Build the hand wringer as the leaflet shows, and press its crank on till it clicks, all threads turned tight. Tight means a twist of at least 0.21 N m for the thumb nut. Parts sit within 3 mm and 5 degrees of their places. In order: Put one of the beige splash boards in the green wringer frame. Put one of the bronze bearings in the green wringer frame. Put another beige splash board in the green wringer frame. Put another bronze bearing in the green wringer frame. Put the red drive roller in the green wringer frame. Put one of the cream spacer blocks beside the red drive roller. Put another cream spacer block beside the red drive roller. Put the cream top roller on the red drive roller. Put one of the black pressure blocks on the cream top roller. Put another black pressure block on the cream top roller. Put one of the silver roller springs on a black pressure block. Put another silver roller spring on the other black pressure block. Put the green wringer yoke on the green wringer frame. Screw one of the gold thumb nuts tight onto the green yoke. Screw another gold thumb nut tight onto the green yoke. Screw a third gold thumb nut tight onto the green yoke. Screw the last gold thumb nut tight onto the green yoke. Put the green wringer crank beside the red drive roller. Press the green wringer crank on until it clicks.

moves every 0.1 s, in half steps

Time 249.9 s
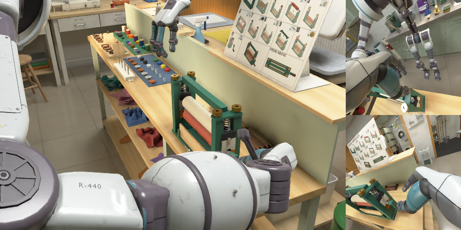C528 R547633430467554577592499539023t522528653i523588655m509555593e452570320 L490595539501600500556500583039t521472653i534412655m509412655e426543628

R493458472t500499500e479478484 L448458533
R496468477e482488490 L463470524
R499484487 L482486513
hold
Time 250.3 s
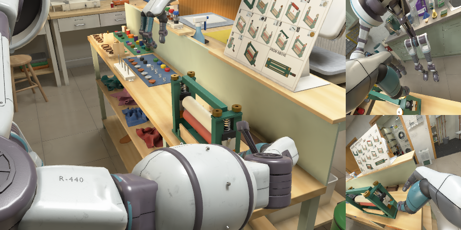C528 R546628426467554577592499539023t522528653i523588655m509555593e449566317 L483589543501600499556500583039t521472653i534412655m509412655e417540632

hold
L500500500
hold
hold
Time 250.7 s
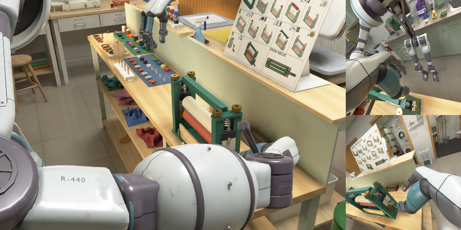C528 R547628427467554577592499540023t522528653i523588655m509555593e449566317 L483589543500600500556500583039t521472653i534412655m509412655e417540632

R499500498
hold
hold
hold
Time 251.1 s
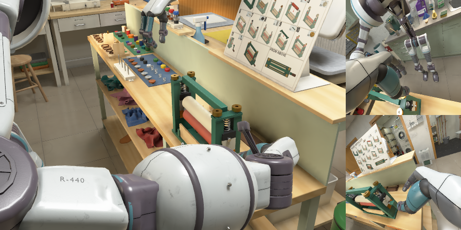C528 R547628426467554577592499540023t522528653i523588655m509555593e449566317 L483589543500600500556500583039t521472653i534412655m509412655e417540632

hold
hold
hold
hold
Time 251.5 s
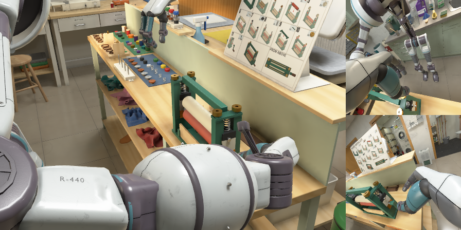C528 R547628426467554577592499540023t522528653i523588655m509555593e449566317 L483589543500600500556500583039t521472653i534412655m509412655e417540632

hold
hold
hold
hold
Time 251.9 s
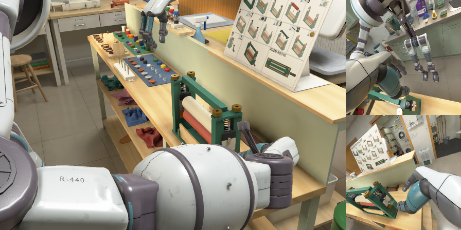C528 R547628426467554577592499540023t522528653i523588655m509555593e449566317 L483589543500600500556500583039t521472653i534412655m509412655e417540632

done
